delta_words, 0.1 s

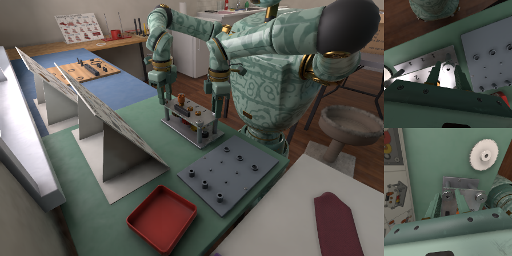R -107 351 668, 0 100 -1, 50 1 87, 33. L 82 353 577, 0 100 0, 16 0 -99, 33. Base. Camera 461, -1 59 81, 100 1 0

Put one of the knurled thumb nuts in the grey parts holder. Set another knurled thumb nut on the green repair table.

R left 1 down 1 cw 31 L down 1 cw 31 B500500500
